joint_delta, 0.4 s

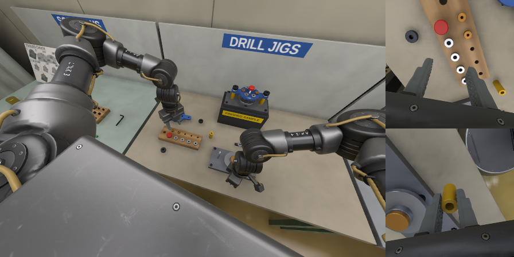R joints 84 3 -116 117 -69 -18 123, 346 -56 82, 0 1 -100, -98 19 0, 21. L joints 101 45 -119 120 -68 -4 46, 440 309 170, 0 0 -100, 89 -45 0, 51. Torso joints 823. Base. Head 27 54. Camera 115 34 709, 52 27 -81, 45 -89 0

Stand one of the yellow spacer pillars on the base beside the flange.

R586585527475503605396479 L498500499499501497499500 T502 B500500500
